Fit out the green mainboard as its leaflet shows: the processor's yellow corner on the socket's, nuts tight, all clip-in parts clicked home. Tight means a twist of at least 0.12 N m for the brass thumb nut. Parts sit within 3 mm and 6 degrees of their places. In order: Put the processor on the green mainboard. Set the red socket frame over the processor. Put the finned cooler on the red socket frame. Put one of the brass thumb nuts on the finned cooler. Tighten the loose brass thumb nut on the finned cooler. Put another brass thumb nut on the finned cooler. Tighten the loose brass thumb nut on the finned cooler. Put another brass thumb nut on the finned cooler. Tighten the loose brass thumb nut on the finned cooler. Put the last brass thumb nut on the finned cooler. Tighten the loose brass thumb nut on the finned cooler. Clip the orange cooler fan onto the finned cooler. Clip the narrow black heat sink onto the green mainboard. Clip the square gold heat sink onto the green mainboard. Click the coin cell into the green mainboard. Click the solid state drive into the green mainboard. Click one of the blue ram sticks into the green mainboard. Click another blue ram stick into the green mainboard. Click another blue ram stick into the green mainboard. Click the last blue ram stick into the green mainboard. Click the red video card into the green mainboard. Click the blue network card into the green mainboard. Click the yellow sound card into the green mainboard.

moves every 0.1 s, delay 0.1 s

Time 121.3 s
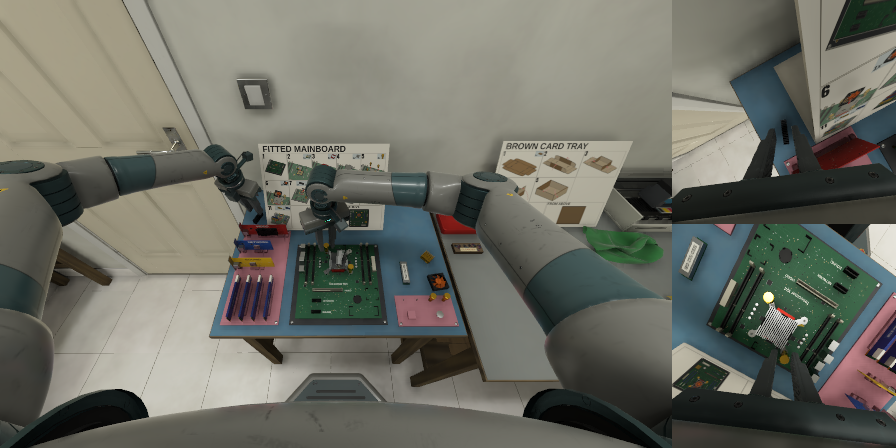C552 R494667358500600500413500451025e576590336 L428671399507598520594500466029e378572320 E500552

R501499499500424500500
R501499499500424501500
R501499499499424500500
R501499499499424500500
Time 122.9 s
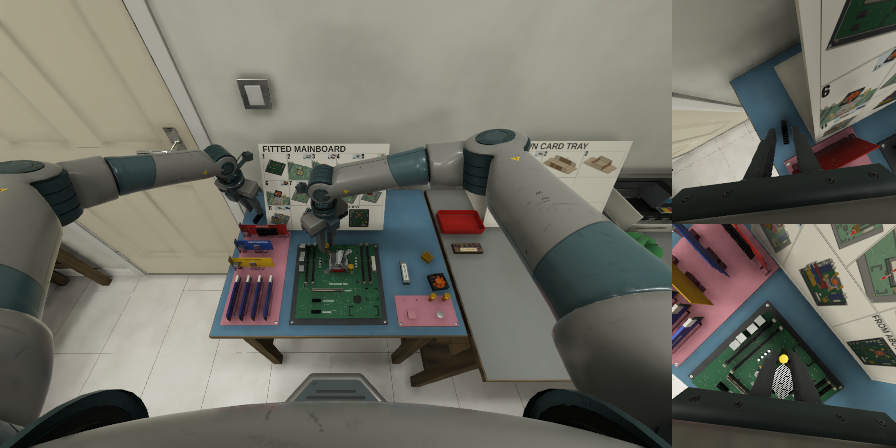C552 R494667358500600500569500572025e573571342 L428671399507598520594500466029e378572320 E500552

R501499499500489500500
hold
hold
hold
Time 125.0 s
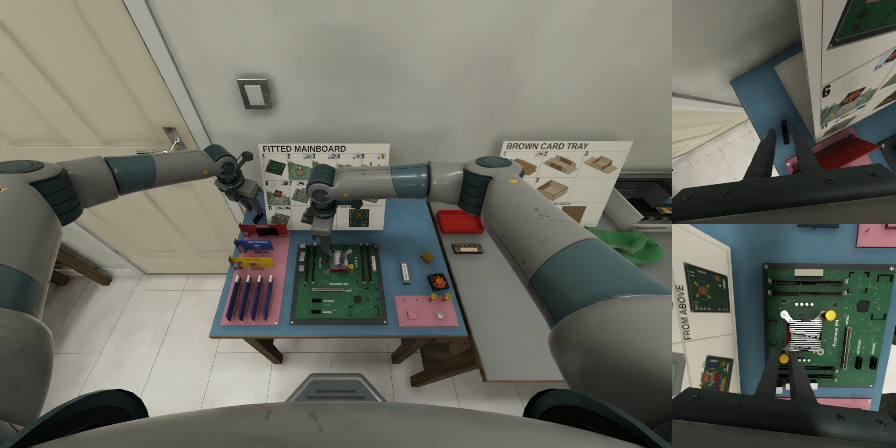C552 R494667358500600500476500403017e576583338 L428671399507598520594500466029e378572320 E500552

R502499499500577500500
R502499499500576500500e499517494
R502499499500576500500
R502499498500576500500
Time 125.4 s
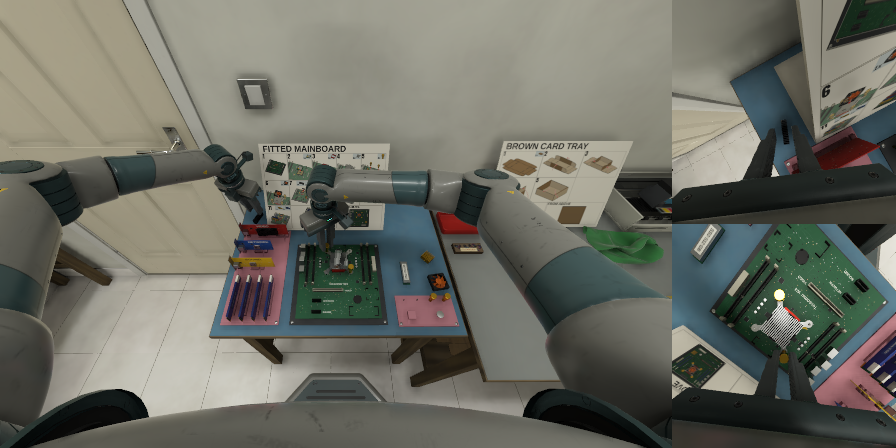C552 R494667358500600500406500465017e576590336 L428671399507598520594500466029e378572320 E500552

R502499498500576500500
R502499498500576500500
R501499498500576500500
R501499498500576500500
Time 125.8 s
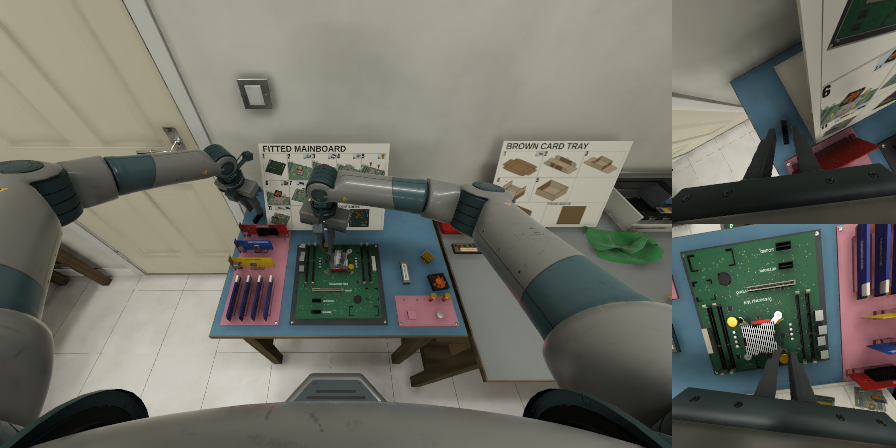C552 R494667358500600500408500538017e576595334 L428671399507598520594500466029e378572320 E500552

R501499498500576500500
R501499498500572500500
R501499499500552500500
R501499499500529500500
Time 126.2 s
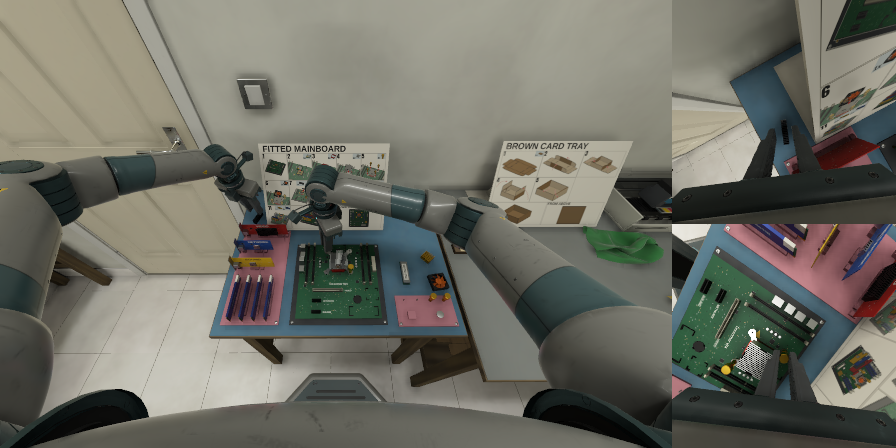C552 R494667358500600500473500596017e574604330 L428670399507598520594500466029e378572320 E500552

hold
hold
R501499499500501500500
hold
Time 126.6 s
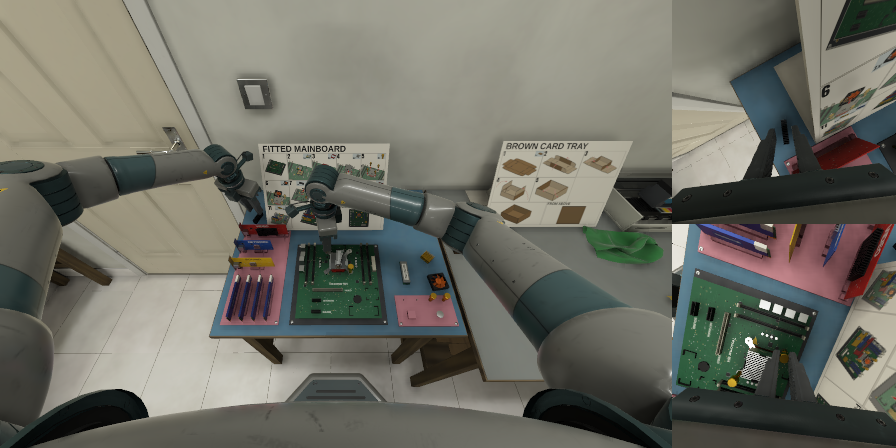C552 R494667358500600500482500598017e574605329 L428671399507598520594500466029e378572320 E500552

hold
R501499499500476500510
R501499499500452500508
R501499499500433500500
R501499499500427500500
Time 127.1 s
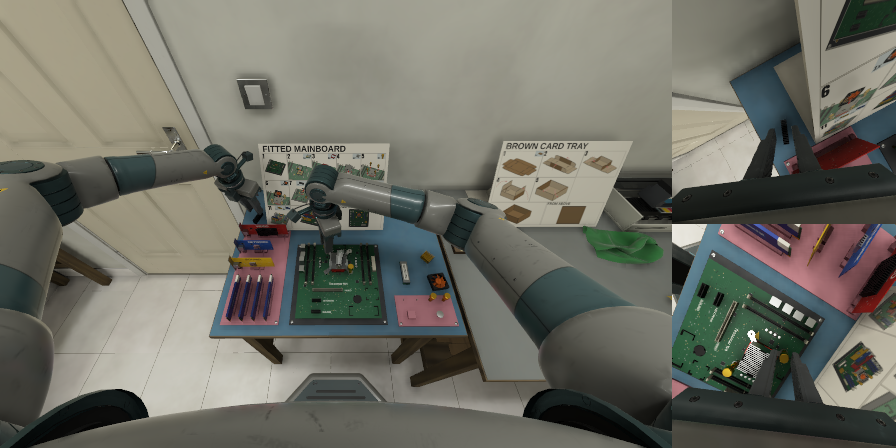C552 R494667358501600500454500589025e574603330 L428671399507598520594500466029e378572320 E500552

R501498499500425500500
R501498499500424500500
R501499499500424500500
R501499499500424500500
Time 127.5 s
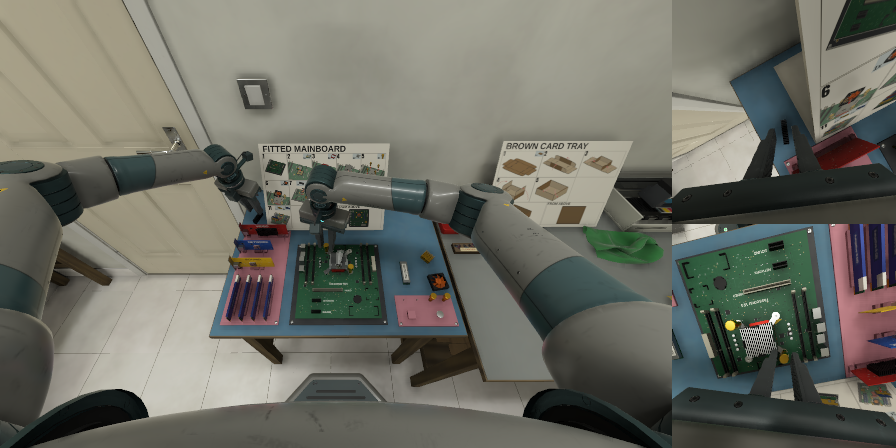C552 R494667358501600501403501524025e575596334 L428671399507598520594500466029e378572320 E500552

R501499499500424500500
R501499499499424500500
R501498499499424500500
R501499499499424500500
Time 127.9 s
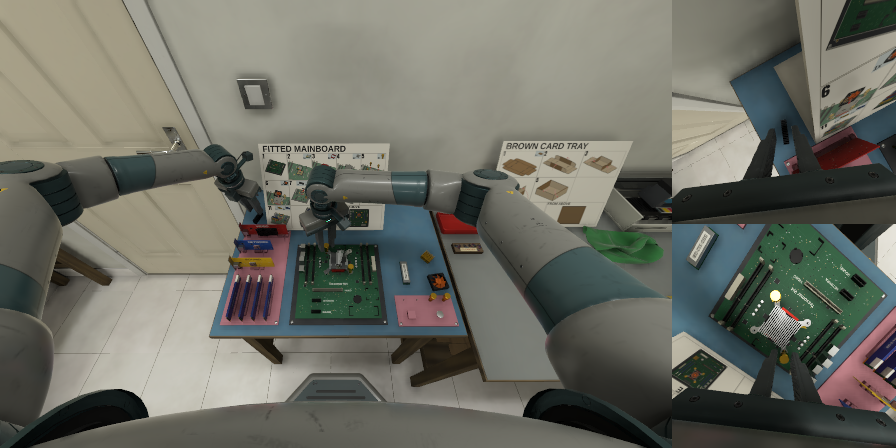C552 R494667358501600501419501442025e576589337 L428671399507598520594500466029e378572320 E500552

R501499499500424501500
R501499499500424501500
R501499499500424501500
R501499499500424500500
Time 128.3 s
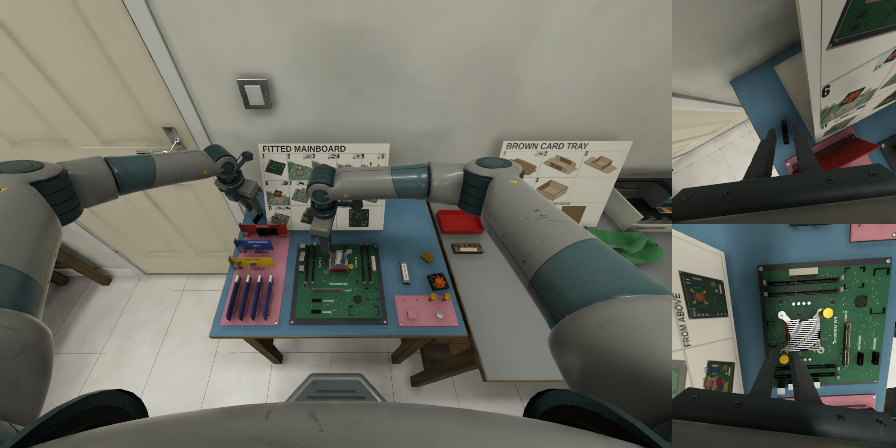C552 R494667358500600500502500400025e576582339 L428670399507598520594500466029e378572320 E500552

R501498499500424500500
R501499498500424500500
R501498499500424500500
R501499499500424500500
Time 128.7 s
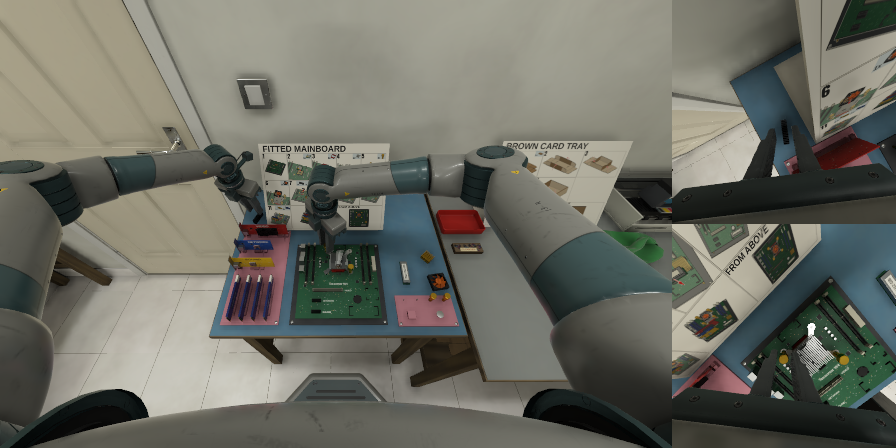C552 R494667358499600500570500428025e575579340 L428671399507598520594500466029e378572320 E500552

R501499499500424500500
R501499499500424500500
R501499498500424500500
R500498499500424500500
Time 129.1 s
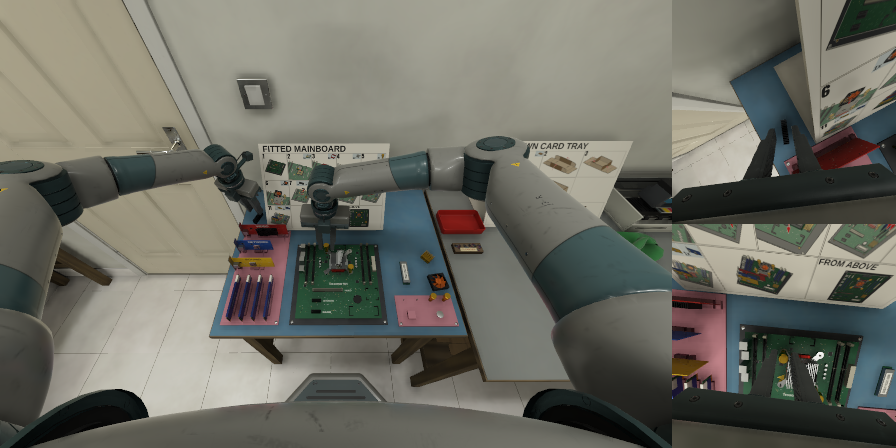C552 R494667358500600500599501517025e574574341 L428671399507598520594500466029e378572320 E500552

R501499499500424500500
R501499499500428500500
R501499499500448500500
R501499499500471500500
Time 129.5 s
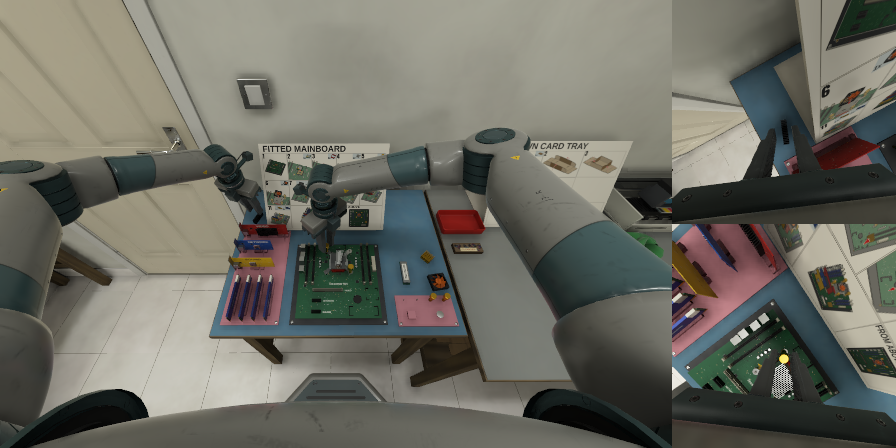C552 R494667358500600499563501578025e573571342 L428671399507598520594500466029e378572320 E500552

hold
hold
hold
hold
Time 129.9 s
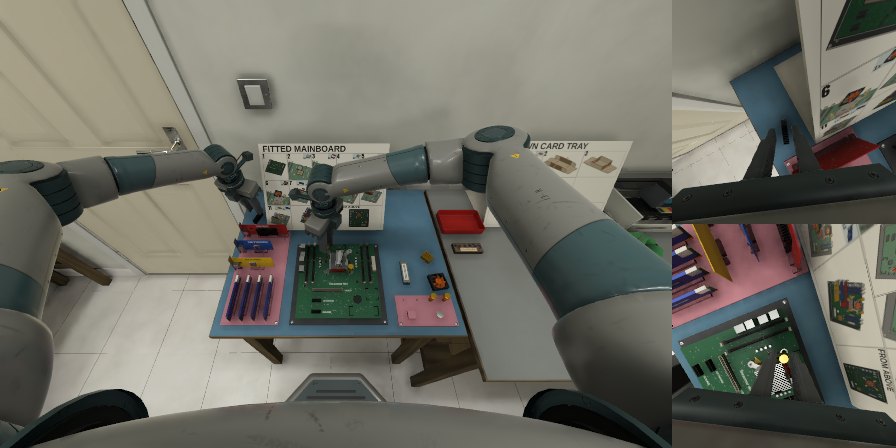C552 R494667358500600499549501587025e573570342 L428670399507598520594500466029e378572320 E500552

R501499499501524500487e498501500
R501499499500548500500
R501499499500567500500
R501499499500573500500
R501499499500575500500
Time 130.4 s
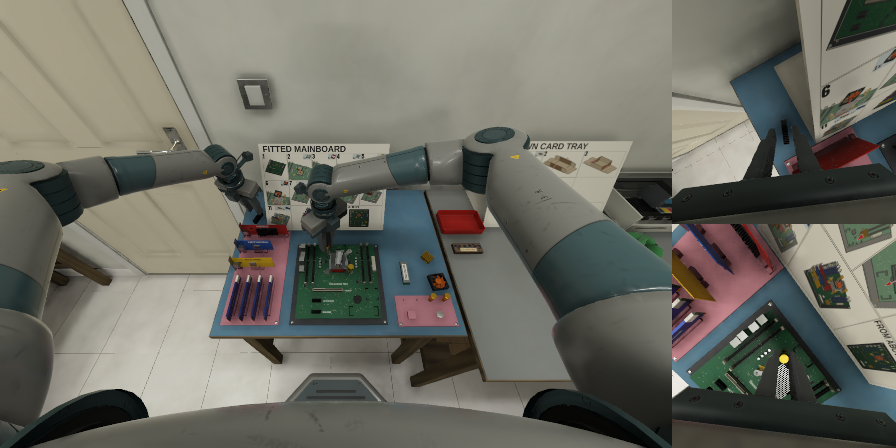C552 R494667358500600499579500561017e573571342 L428671399507598520594500466029e378572320 E500552

R501499499500576500493
R501499499500576500504
R501499499500576500500
R501499499500576500500
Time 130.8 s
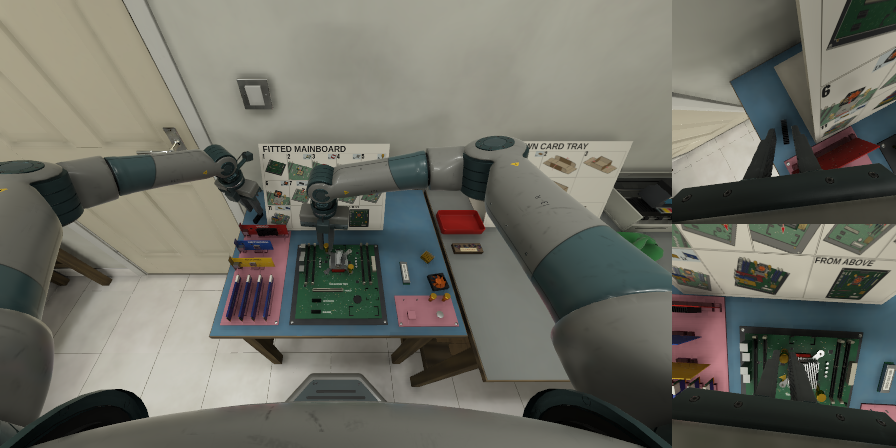C552 R494667358500600500595500470017e574576341 L428671399507598520594500466029e378572320 E500552

R501499499500576500500
R501499499500576500500
R502499499500576500500
R502499499500576500500e501514496
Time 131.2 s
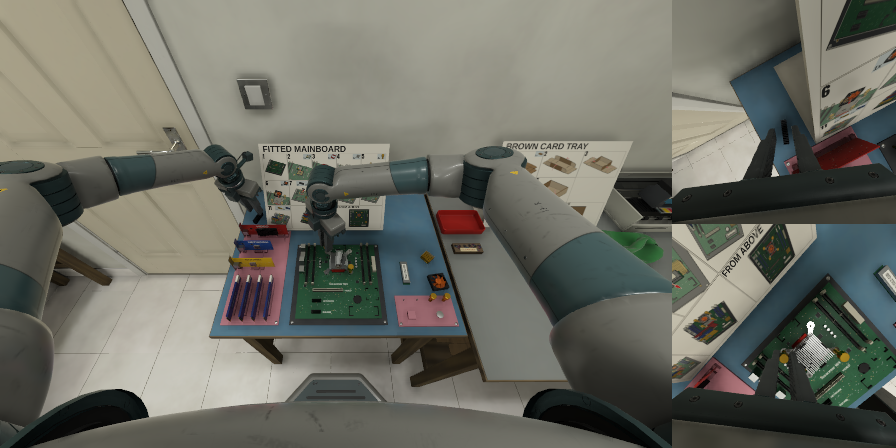C552 R494667358500600500549500413017e575580340 L428671399507598520594500466029e378572320 E500552

R502499499500576500500
R502499499500576500500
R502499499500577500500
R502499499500577500500
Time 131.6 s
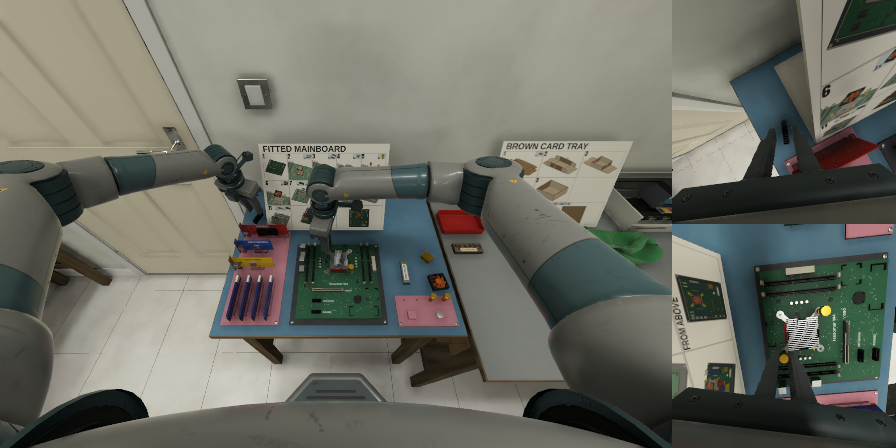C552 R494667358500600500466500406017e576584338 L428671399507598520594500466029e378572320 E500552

R502499499500577500500
R502499499500576500500
R502499499500576500500
R502499499500576500500
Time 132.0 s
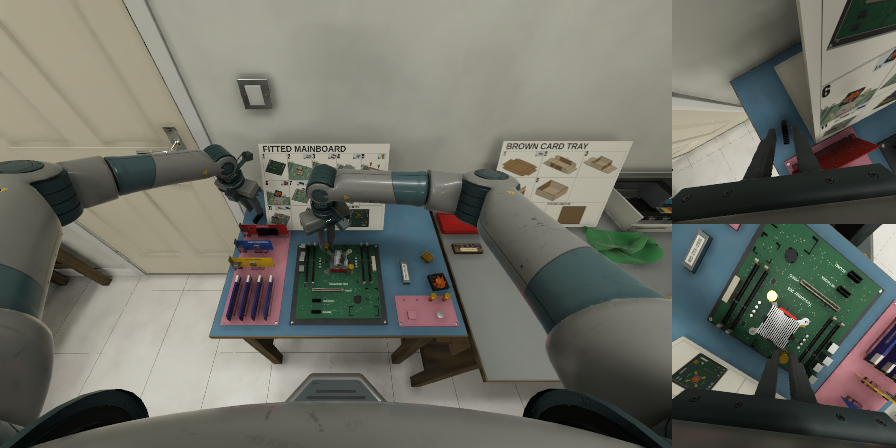C552 R494667358500600500406500465017e576590336 L428671399507598520594500466029e378572320 E500552

R501499499500576500500
R501499499500576500500
R501499499500576500500e495519492
R501498499500576500500
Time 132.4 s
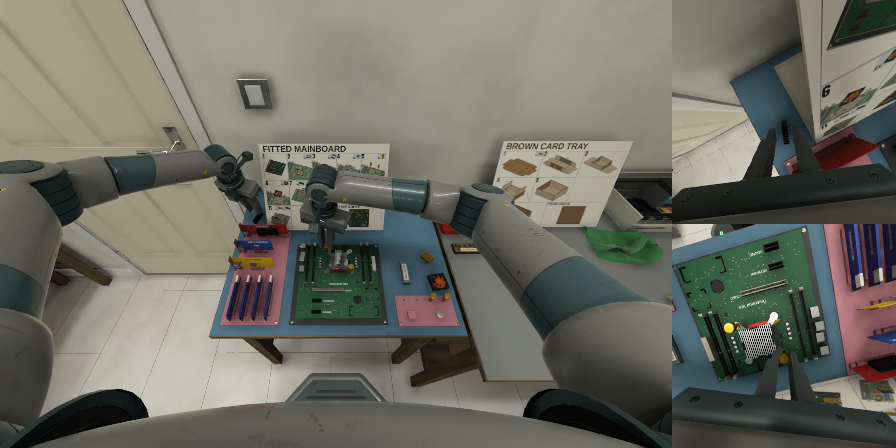C552 R494667358500600500412500548017e576597333 L428671399507598520594500466029e378572320 E500552

R501498499500572500500
R501498499500552500500
R501498499500529500500
hold
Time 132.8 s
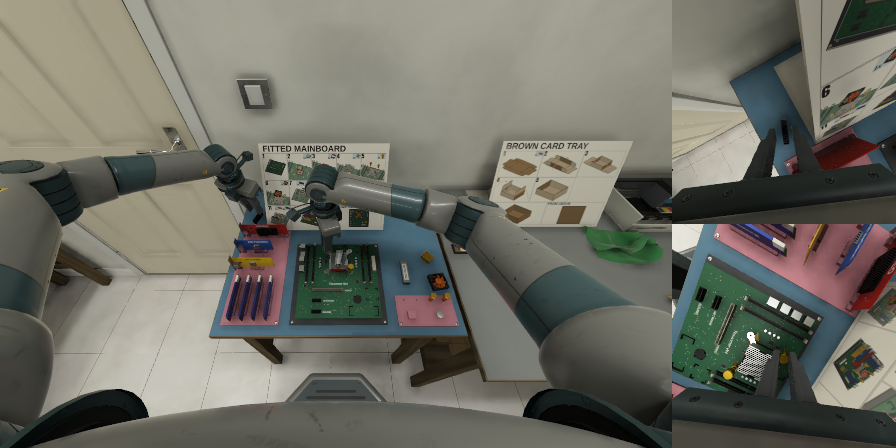C552 R494667358500600500473500596017e575603330 L428670399507598520594500466029e378572320 E500552

hold
hold
hold
R501498499500477500510
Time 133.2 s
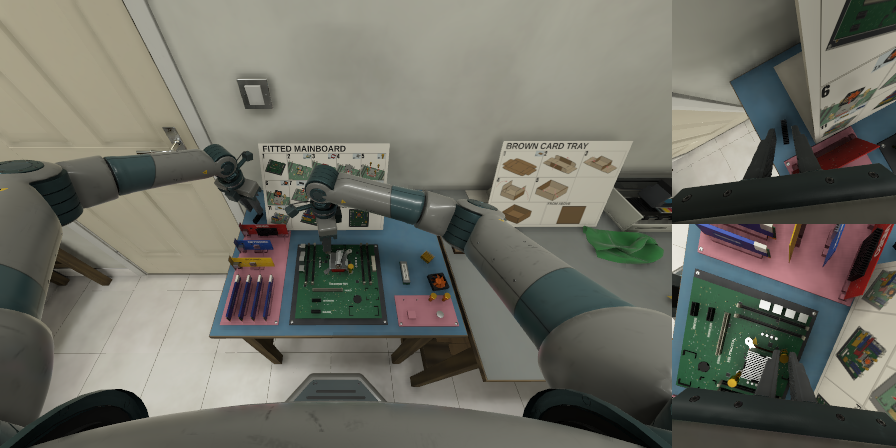C552 R494667358500600500482500598017e574604330 L428670399507598520594500466029e378572320 E500552

R501498499500454500508
R501499499500436500500
R501499499500429500500
R501499499500428500500
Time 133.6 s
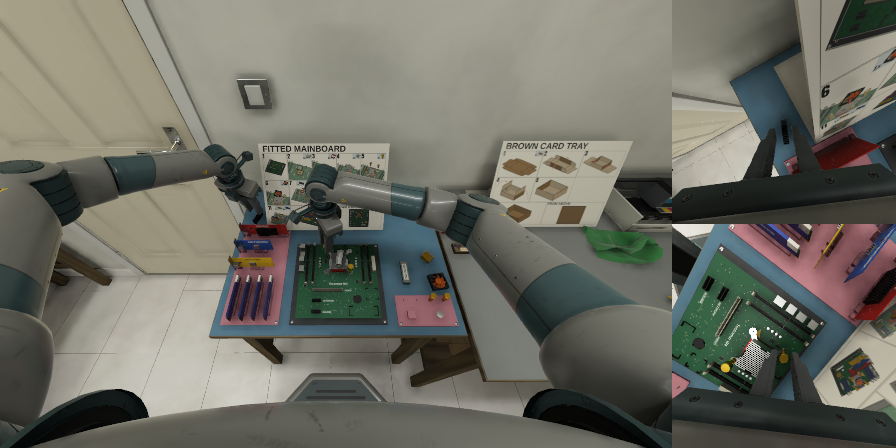C552 R494666358501600500446500584025e575600332 L428670399507598520594500466029e378572320 E500552

R501499498500427500500
R501499499500427500500
R501499499500427500500
R501499499500427500500
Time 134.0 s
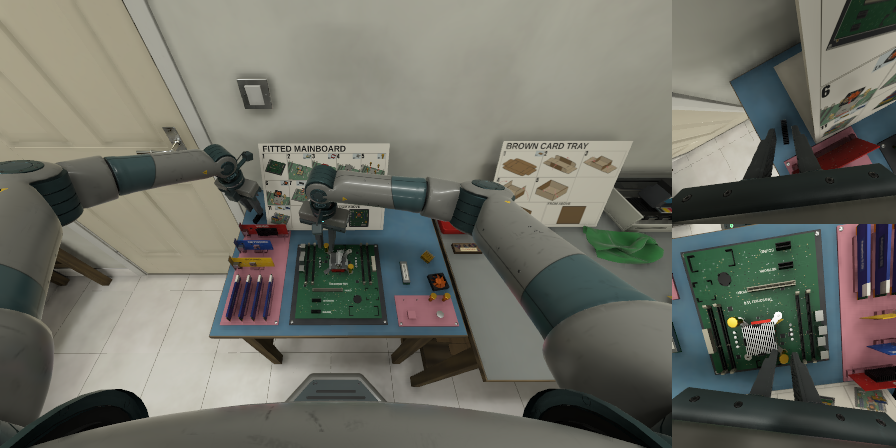C552 R494667358501600501400501508025e576592336 L428670399507598520594500466029e378572320 E500552

R501499499499427500500
R501499499499426500500
R501499499499426501500
R501499498500426501500
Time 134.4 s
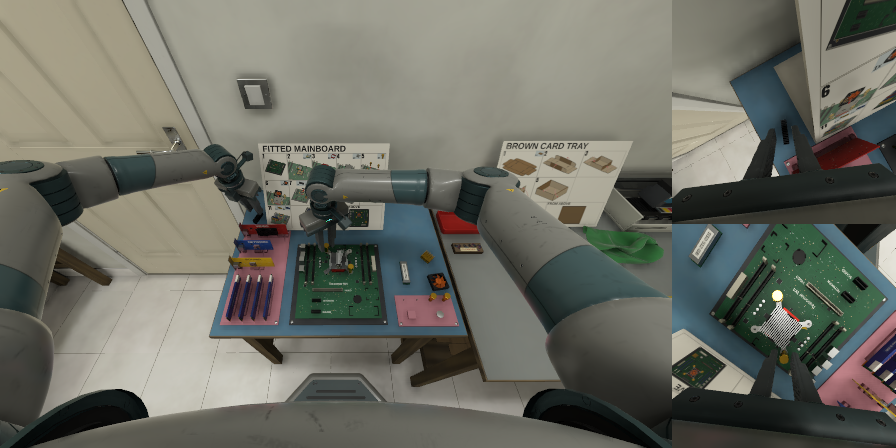C552 R494667358500600500427501431025e576586338 L428670399507598520594500466029e378572320 E500552

R501499499500427501500
R501499499500427500500
R501499499500427500500
R501498499500427500500
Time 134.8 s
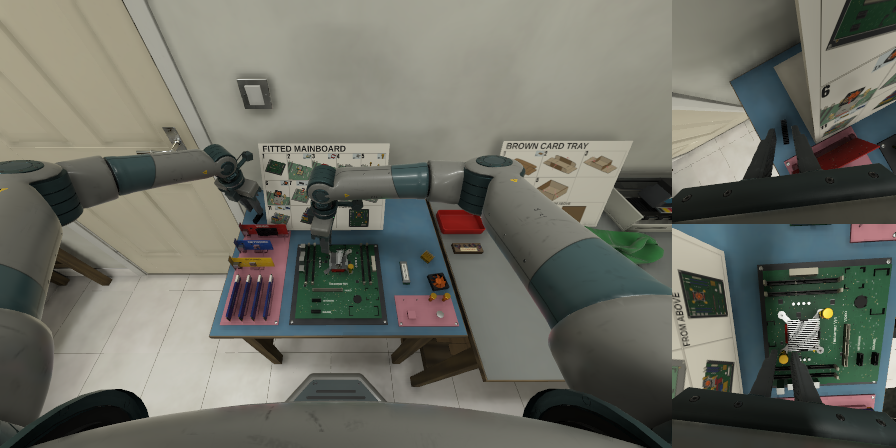C552 R494667358500600500491500400025e576582339 L428670399507598520594500466029e378572320 E500552

R501499499500427500500
R501498499500427500500
R501499499500430500500
R501499499500450500500
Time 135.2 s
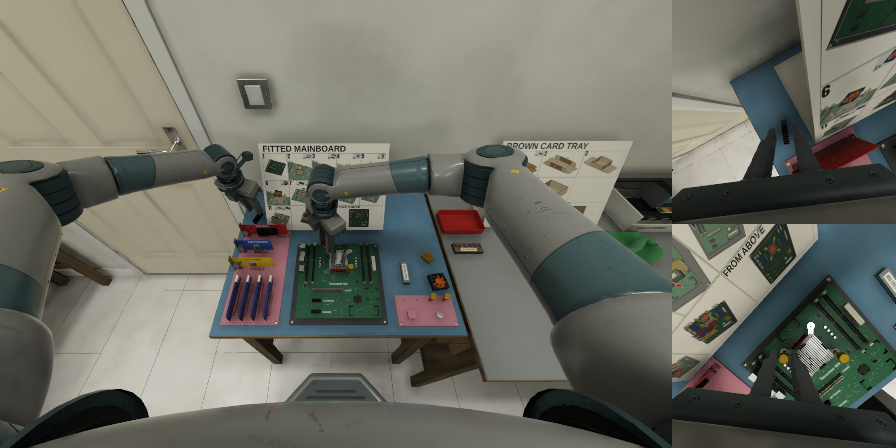C552 R494667358500600500567500426025e575578340 L428670399507598520594500466029e378572320 E500552

R501499499500472500500
hold
hold
hold
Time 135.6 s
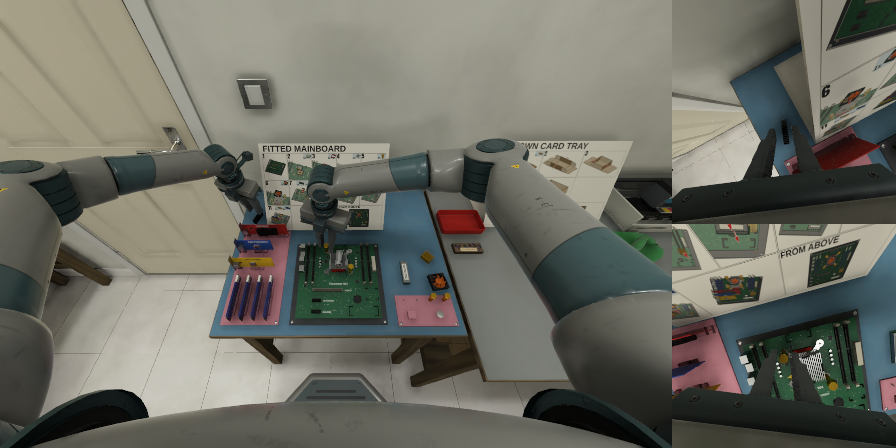C552 R494667358500600500593500462025e574576341 L428670399507598520594500466029e378572320 E500552

hold
R501499499500523500475
R500499499500546500500
R501499499500565500500e501511497
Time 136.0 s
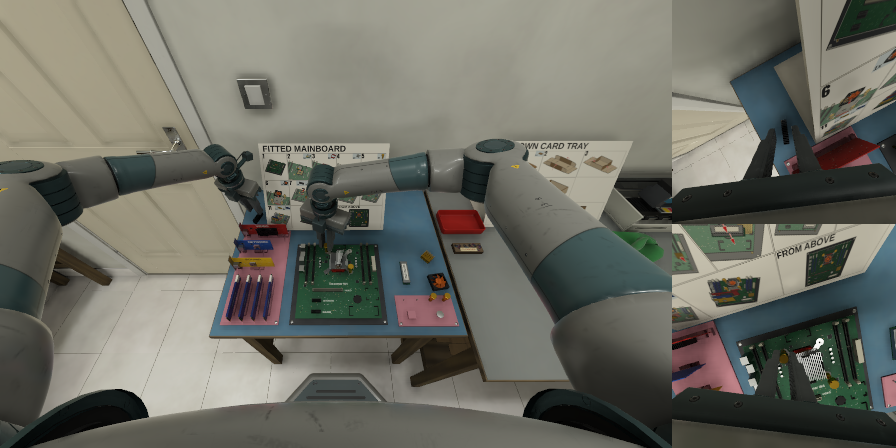C552 R494667358500600500588500452016e574576341 L428670399507598520594500466029e378572320 E500552

R501499499500571500500
R501499499500573500500
R501499499500573500500
R501499499500573500500
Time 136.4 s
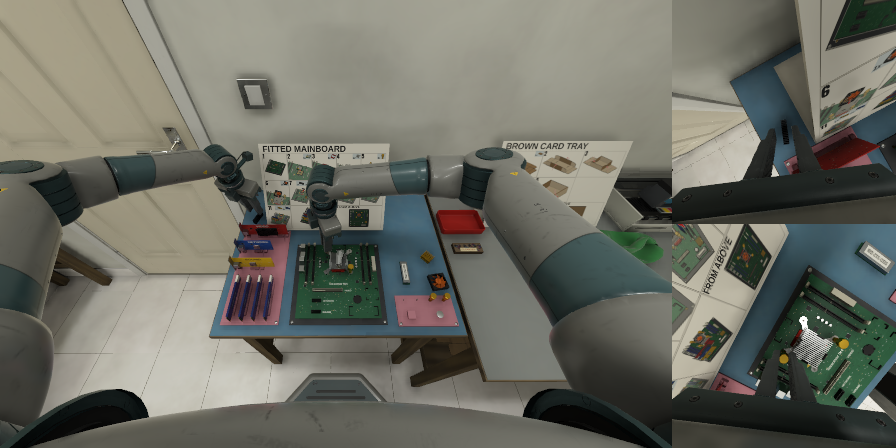C552 R494667358500600500518500402016e575581339 L428671399507598520594500466029e378572320 E500552

R501499499500573500500
R501499499500574500500
R501499499500574500500
R501499499501574500500
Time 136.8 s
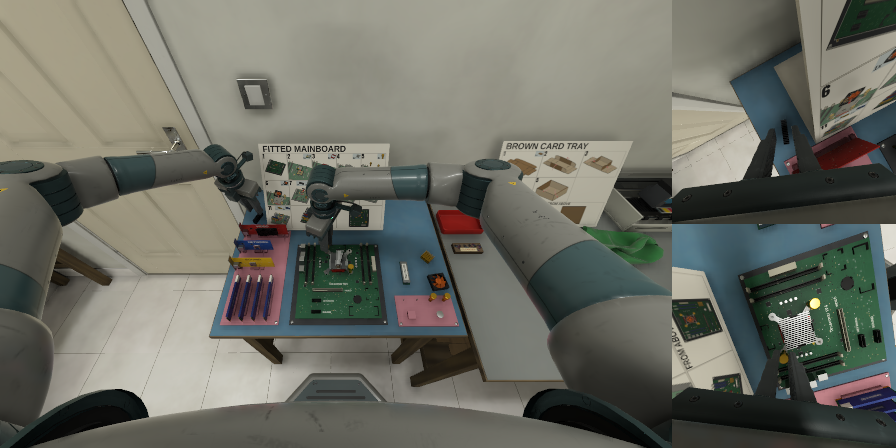C552 R494667358500600500448500415016e576585338 L428671399507598520594500466029e378572320 E500552

R501499499501573500500
R501499499501573500500e499514495
R501499499501572500500
R501499499500565500500
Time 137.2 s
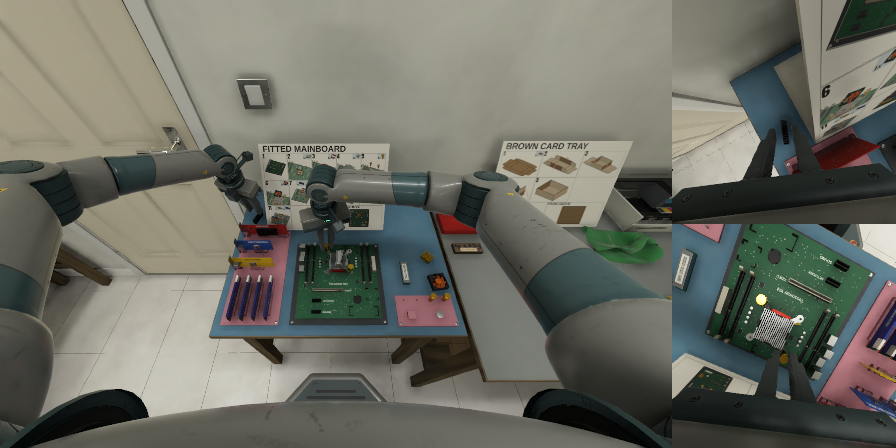C552 R494667358500600500402500481016e576590336 L428671399507598520594500466029e378572320 E500552

R501499499500557500500
R501499499500550500500
R501499499500548500500
R502499499500547500500
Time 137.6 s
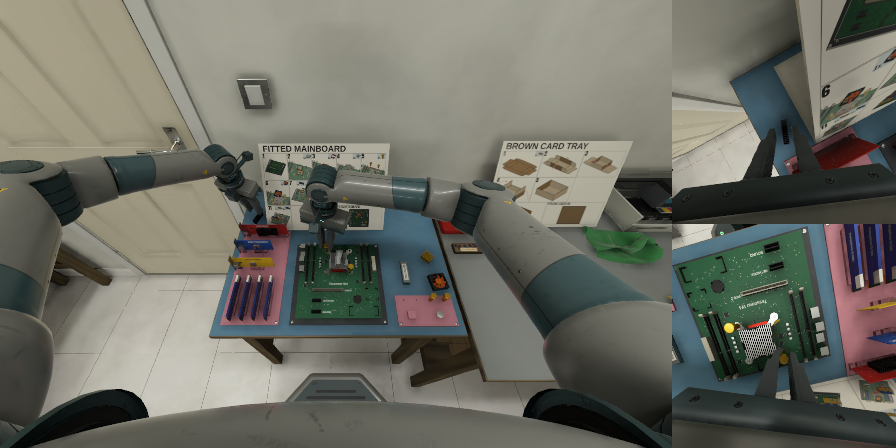C552 R494667358500600500413500550016e576596334 L428670399507598520594500466029e378572320 E500552

R502499499500544500500
R502499499500532500500
hold
hold
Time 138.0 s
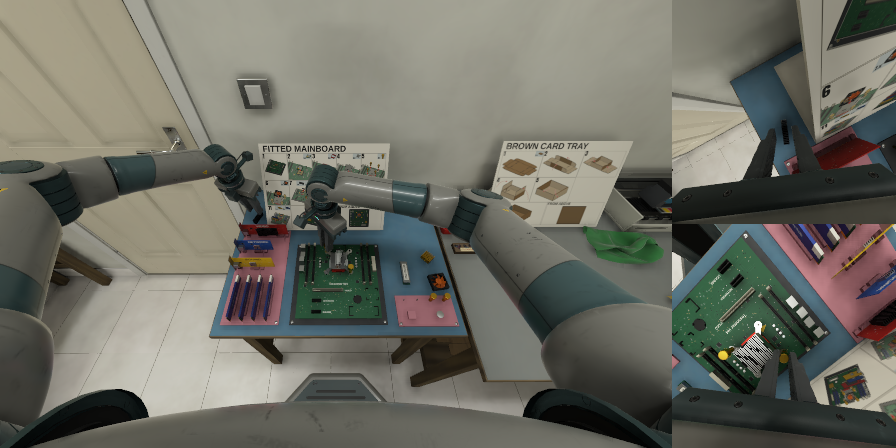C552 R494667358500600500438500578017e576599332 L428670399507598520594500466029e378572320 E500552

hold
hold
hold
R501499498500501500510
hold
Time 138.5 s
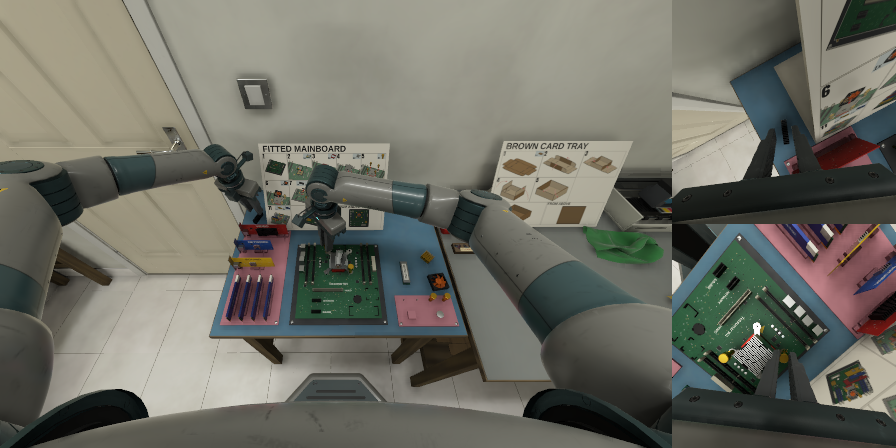C552 R494667358500600500440500580016e576599332 L428670399507598520594500466029e378572320 E500552

hold
hold
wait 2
R501488499
R504477498500498500500
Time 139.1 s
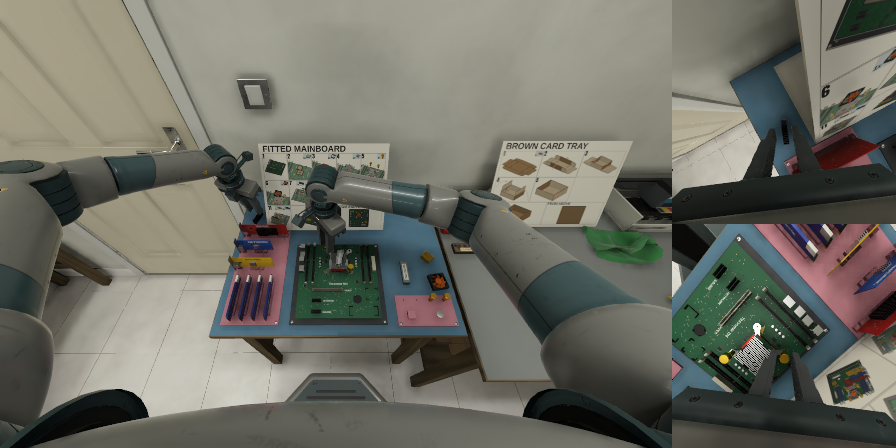C552 R494667358500600500441500581026e575599332 L428670399507598520594500466029e378572320 E500552

R518469492500487500500
R534470483500474500500
R549476476500461500500
R557485471500453500505
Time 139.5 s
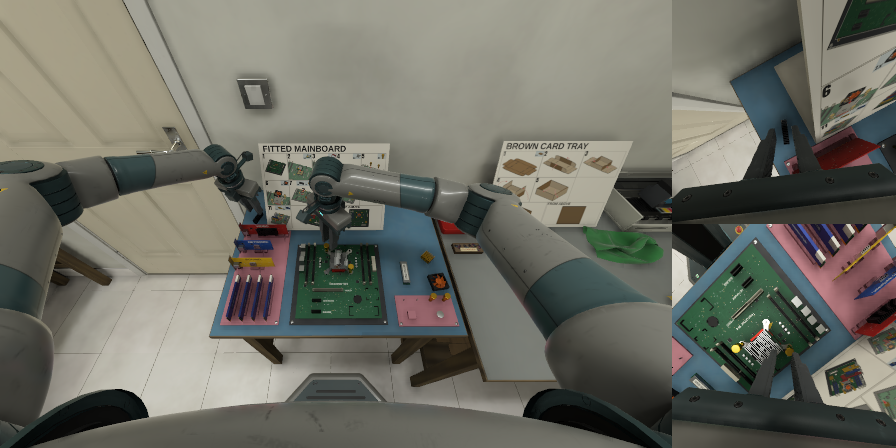C552 R500658355500600501428500569026e585594333 L428671399507598520594500466029e378572320 E500552

R560493470500448499500
R560498469499445499500
R559502469499444499500
R559503470499444500500
